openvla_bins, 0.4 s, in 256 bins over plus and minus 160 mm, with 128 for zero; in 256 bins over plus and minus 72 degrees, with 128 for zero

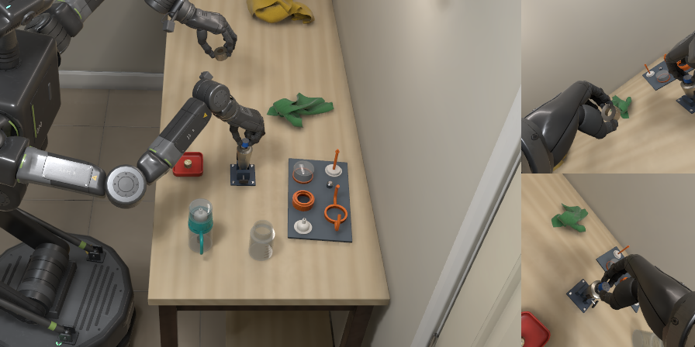R -40 -89 1964, -7 69 72, 93 -21 29, 13, tips 16 32 124, 23 61 126, 6 59 125, -10 43 56, -22 42 51. L -110 -332 2013, 22 67 71, -97 15 16, 27, tips 15 -26 124, 21 -69 126, 4 -67 125, -13 -61 122, -28 -63 109. Base. Camera 2356, 7 -68 -73

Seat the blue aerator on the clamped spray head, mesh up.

128 132 132 128 128 128 0 128 128 128 128 128 128 128 128 128 128 128 128 128 128 128 128 128 128 128 128 128 33 128 128 128 128 128 128 128 128 128 128 128 128 128 128 128 128 128 128
